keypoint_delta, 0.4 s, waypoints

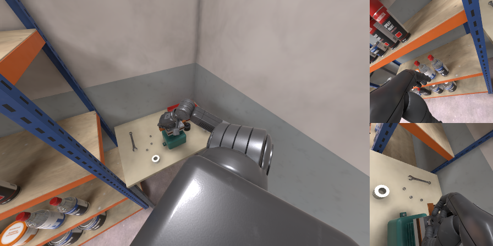R -92 541 451, 5 97 22, -97 0 23, 12, tips 18 28 106, 18 66 108, 6 44 74, -10 40 66, -21 40 59. L -394 572 -69, 0 100 0, 80 0 -60, 96, tips 15 12 123, 21 -106 124, 4 -106 125, -13 -107 122, -28 -104 102. Base. Head -58 47. Camera 715, 0 74 68, 100 0 0

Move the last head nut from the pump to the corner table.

R500501500492500502506500498t500505500i500495500m500500500r500500499l500500500 L500500500 B500500500 E500500
